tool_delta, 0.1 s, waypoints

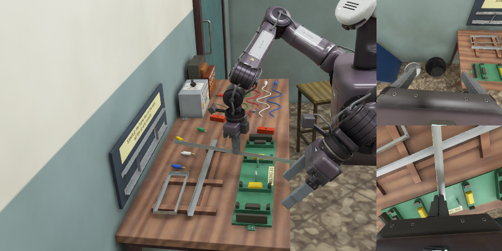R 106 744 1308, 0 100 0, 46 0 89, 1. L 176 552 784, -67 73 9, 22 8 97, 110. Base. Camera 854, -4 44 90, 100 9 0

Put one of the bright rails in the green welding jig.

R471506501500500448499 L500500501500500500500 B500501500
